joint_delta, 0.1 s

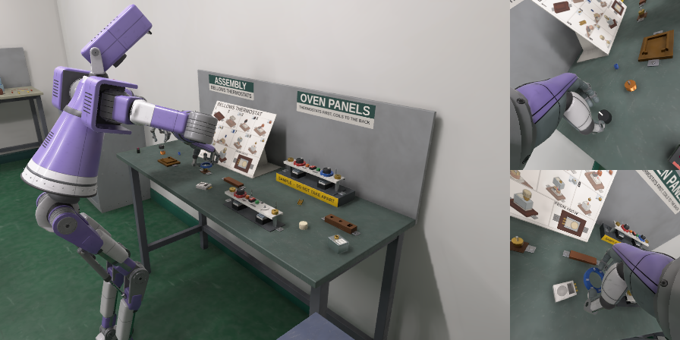R joints 99 61 -100 140 31 -90 106, 399 -200 908, 0 0 -100, 93 -36 0, 28, tips 17 18 107, 17 77 108, 6 45 63, -10 43 56. L joints 100 69 -104 64 138 -46 -74, 514 441 852, 0 -1 -100, -71 70 0, 39, tips 15 -20 124, 24 -74 125, 6 -74 125, -10 -40 66. Torso joints 446. Base. Camera -406 -1476 1493, 60 71 -37, 76 -64 0

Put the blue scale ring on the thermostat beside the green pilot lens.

R493611508494496575445485t501510497i502489497m500500500r500500500 L489495504494504507493501t500500500i500500500m500500500r500500500 B500500500
